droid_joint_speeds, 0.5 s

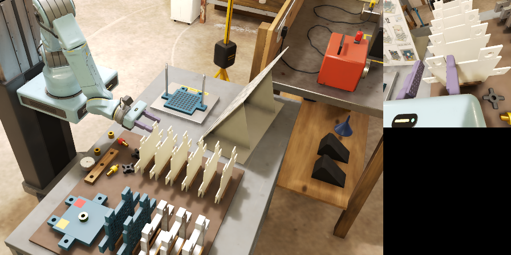R joints 43 38 17 133 129 76 -26, 567 -183 150, 98 0 -21, 0 -100 0, 42. Torso joints 542. Base. Camera 1028 -969 962, -28 69 -66, 91 40 4

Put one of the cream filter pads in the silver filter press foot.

[0.00, 0.00, 0.00, 0.00, 0.00, 0.00, 0.00, 0.99, 0.000, 0.000, 0.000, 0.000]
